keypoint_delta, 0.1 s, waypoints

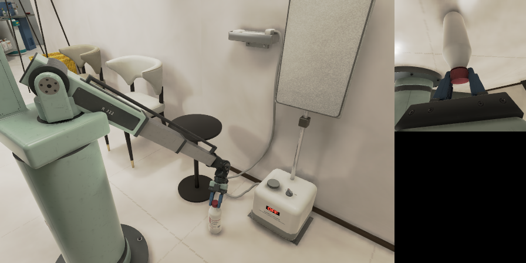R 69 1012 962, -23 80 -55, 92 0 -39, 37. Camera 1231, -1 49 87, 100 3 0

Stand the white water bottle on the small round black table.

R484400505565500471499500509
